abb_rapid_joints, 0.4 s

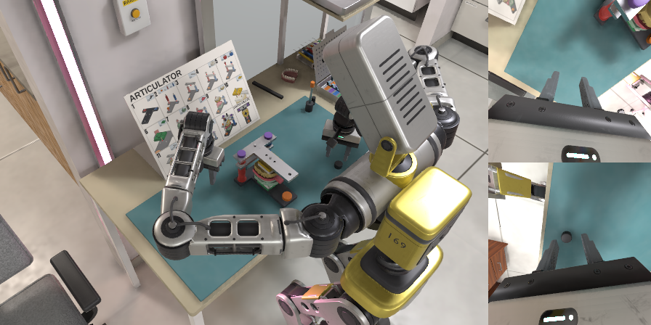R joints 83 55 -96 140 -101 86 -33, 277 -168 78, 0 0 -100, 88 47 0, 44. L joints 90 54 -83 106 92 -97 -10, 432 237 166, 0 0 -100, -89 -46 0, 40. Torso joints 383. Base. Camera -203 657 1138, 48 -43 -77, -67 -74 -1
T_ROB_R: MoveAbsJ [83.4,54.6,-96.0,139.8,-100.9,85.6,-32.5], vmax, fine, tool0;
T_ROB_R: g_MoveTo 44.3;
T_ROB_L: MoveAbsJ [90.2,54.0,-83.0,106.2,92.1,-96.7,-10.5], vmax, fine, tool0;
T_ROB_L: g_MoveTo 40.0;
Set_torso [382.7];
Set_base [0.0,0.0,0.0];

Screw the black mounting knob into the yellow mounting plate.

T_ROB_R: MoveAbsJ [81.2,58.8,-98.0,140.2,-104.8,83.7,-36.0], vmax, fine, tool0;
T_ROB_L: MoveAbsJ [90.3,53.9,-83.0,106.2,92.2,-96.8,-10.4], vmax, fine, tool0;
